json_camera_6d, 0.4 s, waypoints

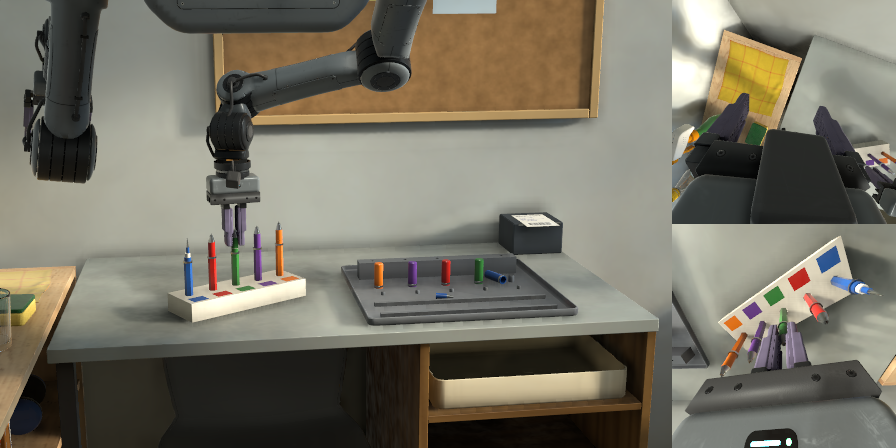R -195 28 1852, 0 97 23, -96 7 -29, 13. L -546 -178 1877, -23 79 57, 95 5 32, 94. Base. Camera 579, 0 -97 -23
{"right": {"position": [-0.195, 0.028, 1.852], "rotation": [0.296, 0.218, -0.930, -0.955, 0.070, -0.288], "gripper": 0.013}, "left": {"position": [-0.546, -0.178, 1.877], "rotation": [-0.228, -0.612, 0.758, 0.945, 0.048, 0.323], "gripper": 0.094}, "base": [0.000, 0.000, 0.000]}

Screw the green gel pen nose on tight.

{"right": {"position": [-0.195, 0.028, 1.852], "rotation": [0.283, 0.219, -0.934, -0.959, 0.066, -0.275], "gripper": 0.028}, "left": {"position": [-0.546, -0.178, 1.877], "rotation": [-0.226, -0.612, 0.758, 0.945, 0.050, 0.323], "gripper": 0.094}, "base": [0.000, 0.000, 0.000]}
